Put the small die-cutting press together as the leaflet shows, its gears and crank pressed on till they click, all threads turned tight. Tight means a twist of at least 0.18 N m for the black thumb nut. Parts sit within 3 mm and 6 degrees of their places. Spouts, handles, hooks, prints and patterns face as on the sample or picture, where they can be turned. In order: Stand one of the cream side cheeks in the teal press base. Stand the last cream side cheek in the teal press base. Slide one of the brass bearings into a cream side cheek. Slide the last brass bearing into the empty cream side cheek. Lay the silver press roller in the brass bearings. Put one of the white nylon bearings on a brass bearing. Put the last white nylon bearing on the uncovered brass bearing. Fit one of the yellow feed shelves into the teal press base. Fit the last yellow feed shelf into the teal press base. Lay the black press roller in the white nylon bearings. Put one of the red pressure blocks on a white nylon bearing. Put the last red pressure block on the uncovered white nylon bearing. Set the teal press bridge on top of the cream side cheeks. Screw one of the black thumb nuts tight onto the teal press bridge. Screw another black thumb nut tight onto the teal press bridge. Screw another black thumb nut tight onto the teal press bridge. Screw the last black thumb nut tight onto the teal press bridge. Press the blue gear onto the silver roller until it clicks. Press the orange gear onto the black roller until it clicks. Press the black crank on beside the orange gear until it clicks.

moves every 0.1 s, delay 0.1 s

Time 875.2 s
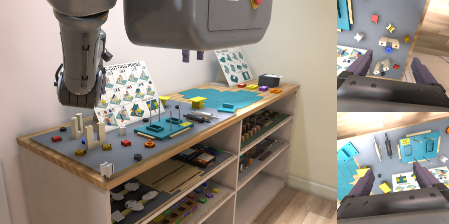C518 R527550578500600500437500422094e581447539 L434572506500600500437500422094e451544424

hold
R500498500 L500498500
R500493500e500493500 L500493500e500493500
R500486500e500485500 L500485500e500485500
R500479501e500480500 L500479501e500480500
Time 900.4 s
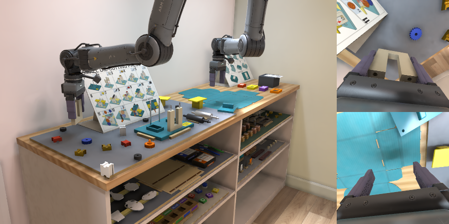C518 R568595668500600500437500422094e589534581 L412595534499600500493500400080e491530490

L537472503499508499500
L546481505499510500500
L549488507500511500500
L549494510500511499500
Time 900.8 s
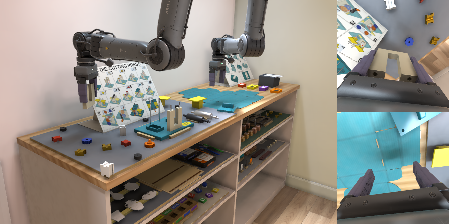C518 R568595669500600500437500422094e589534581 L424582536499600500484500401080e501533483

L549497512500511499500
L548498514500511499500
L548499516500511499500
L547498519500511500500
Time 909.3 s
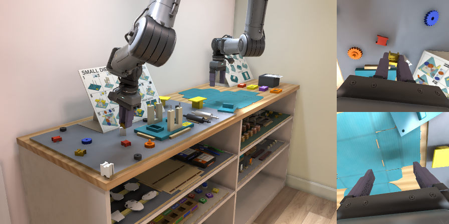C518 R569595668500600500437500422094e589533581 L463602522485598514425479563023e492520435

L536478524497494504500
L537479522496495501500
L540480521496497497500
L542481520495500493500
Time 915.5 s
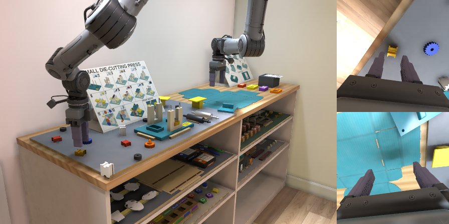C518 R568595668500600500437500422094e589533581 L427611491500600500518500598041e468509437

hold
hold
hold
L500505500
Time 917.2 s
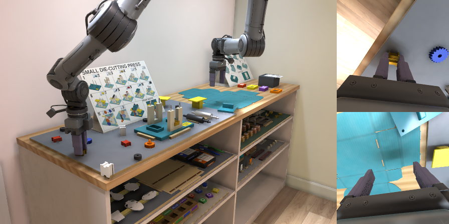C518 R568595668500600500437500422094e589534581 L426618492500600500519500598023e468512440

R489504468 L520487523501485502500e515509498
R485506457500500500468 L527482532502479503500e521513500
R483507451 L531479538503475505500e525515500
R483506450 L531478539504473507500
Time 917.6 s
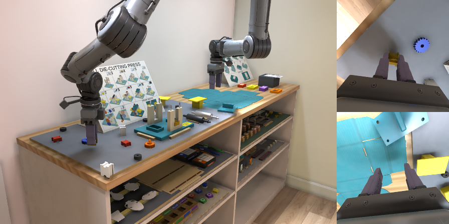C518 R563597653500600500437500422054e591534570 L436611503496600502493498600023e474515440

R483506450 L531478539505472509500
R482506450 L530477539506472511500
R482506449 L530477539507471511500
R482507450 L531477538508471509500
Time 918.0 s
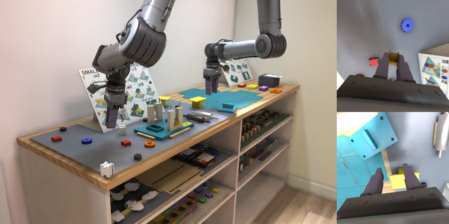C518 R555600630500600500437500422048e601532555 L449601520480598505454486588023e486521441

R482507450 L532477538508472505500
R482508451 L532478538507476501500
R482510452 L534479539504484496500
R483512455 L536480538501492492500
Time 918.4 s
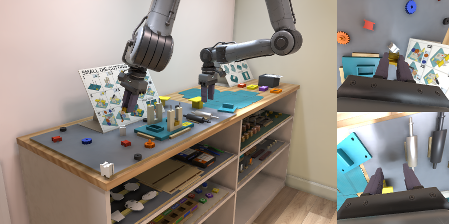C518 R548603608500600501437501422048e614528552 L463591537472596505425475562023e491525446

R489513468 L537482539498498488500
R494512481 L537487539496503485500
R497507493 L536497537497504486500
L532507532498503488500
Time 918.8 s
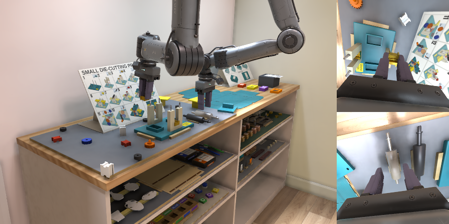C518 R543608596500600500437500422048e621527557 L480585554492600502421492561023e512534467

R499500499 L520514520499502493500
L509516509
L502511501
L500504500500500500500
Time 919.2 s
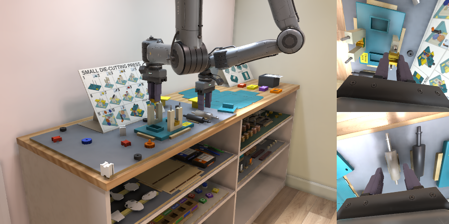C518 R543608596500600500437500422048e621527556 L487590561500600500422500562023e516534478

L500500501
hold
L500500500
L500503502
L501505503
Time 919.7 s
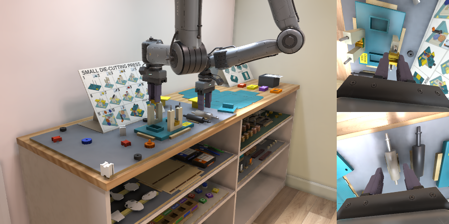C518 R543608596500600500437500422048e621527556 L487591562500600500422500563023e516534478

L501505502
L500505500
hold
L500501500500501500500
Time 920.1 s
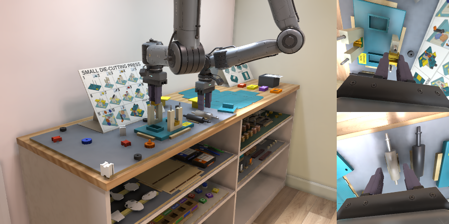C518 R543608596500600500437500422048e621527556 L487593562500600500422500562023e514534478

hold
hold
R500503500 L500505500
R499506501 L500512500
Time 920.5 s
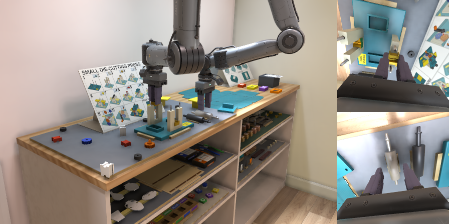C518 R543608596500600500437500422048e621527556 L487593562500600500422500563023e514534478

R499510501 L500520500
R500514501 L500526500
R500516500 L500526500
R500514500 L500522500
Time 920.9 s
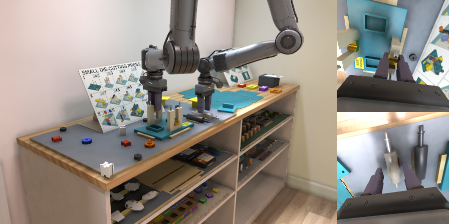C518 R543613596500600500437500422048e619528557 L487602562500600500422500563023e510534478

R500510500 L500514500
R500507500500500500460 L500509500500500500511
R500504500500500500460
R500501501500500500460
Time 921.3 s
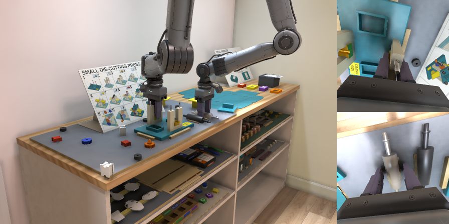C518 R543617596500600500437500422048e617528557 L487608562500600500422500563023e506534478

R500500500500500500460
R500500500
hold
R500499500 L500499500
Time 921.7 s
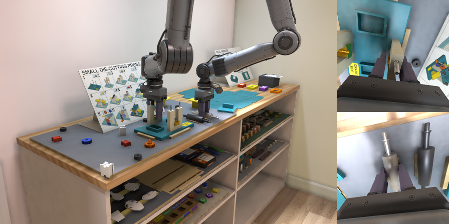C518 R543618596500600500437500422029e617528557 L487609563500600500422500563034e506534478

R499493499 L500493500
R497484497 L500484500
R490472492 L500471500
R482463485 L499460499500500500507
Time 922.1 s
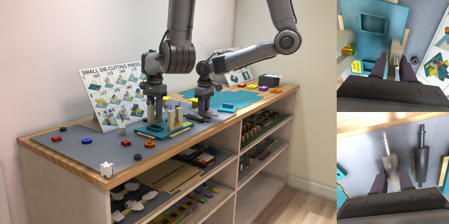C518 R543615595500600500437500422029e618528557 L487606562500600500422500563034e508534478

R475463478 L493458495
R471467474 L485464489500499500500
R468470472 L474478481500497500500
R468472471 L466493474500492500500
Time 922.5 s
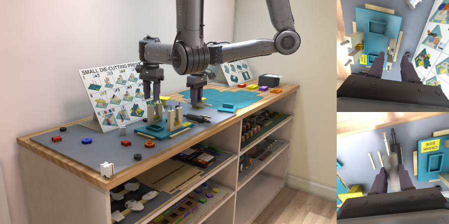C518 R531599585500600500437500422029e619529565 L482587559500600501422500562041e517534478

R466475470 L464505472499477500500
R466476469 L464512474499463500500
R465477470 L465519474500458500500
R465480469 L467524475500459500500
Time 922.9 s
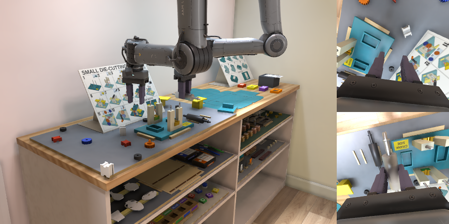C518 R517588571500600500437500422029e609532575 L467590547500600500403500526041e519534475

R464485467 L472530478500465501500
R464491468 L477533484500473501500
R470505473 L487529490500485500500
R478520481 L495519497500494500500
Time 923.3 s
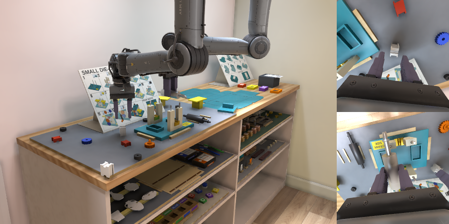C518 R502584557500600500437500422029e592534576 L456603538500600500402500479041e516534472

R489534490 L500510500
R497540497
R501533500
R501521501
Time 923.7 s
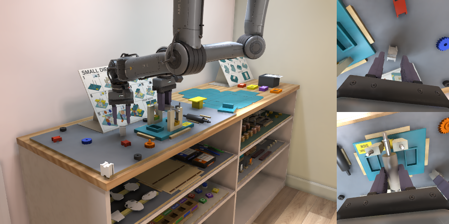C518 R497599553500600500437500422029e585534571 L455607538500600500403500476041e514534472

R500509501
hold
hold
R500503501
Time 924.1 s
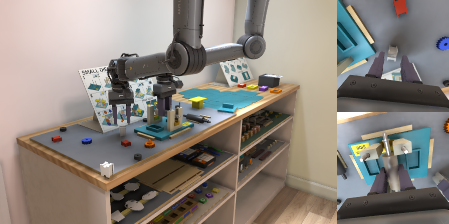C518 R497603553500600500437500422029e585534569 L455607538500600500403500476041e514534472

R501507501
R501506501
R500504500
R499502500
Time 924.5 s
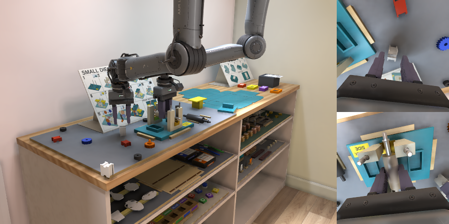C518 R498606554500600500437500422029e585534569 L455607538500600500403500476041e514534472

hold
hold
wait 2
R500500500 L500503500
R500501500 L500508501
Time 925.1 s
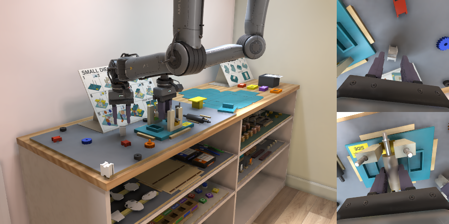C518 R498606554500600500437500422029e585534569 L455607538500600500403500476041e514534472

R500503500 L500513501
R499504500 L500515500
R500503500 L500513500
R500503500500500500512 L501509500500499500460
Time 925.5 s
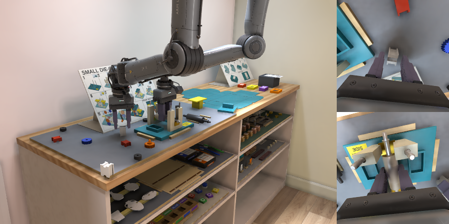C518 R498609554500600500437500422029e585534568 L455613538500600500403500476041e512534472

L500505501
hold
hold
hold
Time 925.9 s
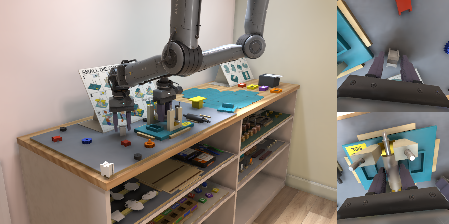C518 R498609554500600500437500422041e584534568 L455615538500600500403500475040e512534473

hold
hold
hold
R500499500 L500498500
R500493500 L500491500
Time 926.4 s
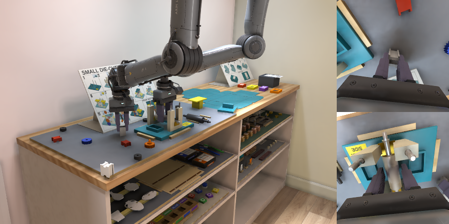C518 R498609554500600500437500422041e584534568 L455615538500600500403500475022e512534473

R501485502500500500533 L501481500500502500500
R504474509500496500500 L506468504500507500500
R509467518500491500500 L512458509500514500500
R515472530500485500500 L520455515500524500500
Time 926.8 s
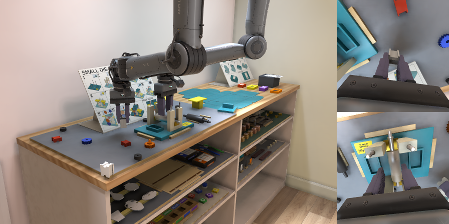C518 R499600556500600500441500420041e586534570 L457604539500600500402500483022e514534472

R519482539500480500500 L527458520499533500500
R523492543500477500500 L532463524499540500500
R523498545500477499500 L535467526500543500500e510499513
R522502545500477499500 L538473528500536499500e508499513
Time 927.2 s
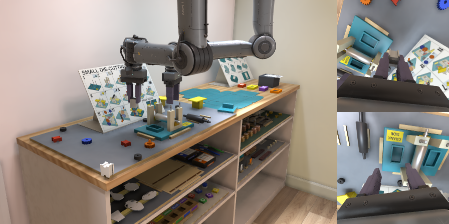C518 R507593573500600500468499405067e597534572 L469586549499600500406499534022e519534475

R522503545501477500500 L538481528500526499500e505499513
R523504545501477500500 L533497525500514500500e498500509
R523505545500477500500 L526513519
R522505544500476500500 L515520511
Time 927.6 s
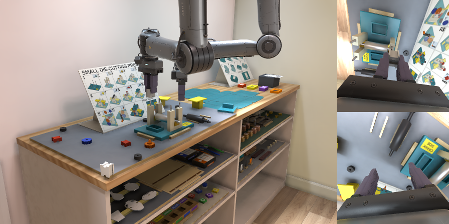C518 R517595593500600500503500400074e603533568 L484581560499600500422500563022e521533479

R522504544500476500500 L505519504
R522504545500477500500 L501511501
R521505544501477500500
R522506545501477500500 L500500500
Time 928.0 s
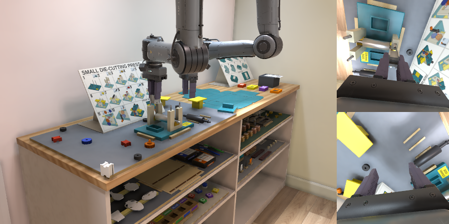C518 R526597611500600499533499406074e601533564 L487588562500600500422500563022e517534479

R522506545500477500500
R521508542500478500500
R519510538501480500500
R514511528501486500500
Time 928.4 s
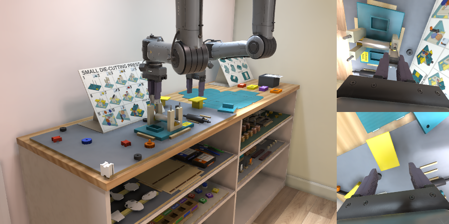C518 R536600632500600500567500425074e595534568 L487588562500600500422500563022e517534478

R508510516500492500500
R503506506
hold
hold
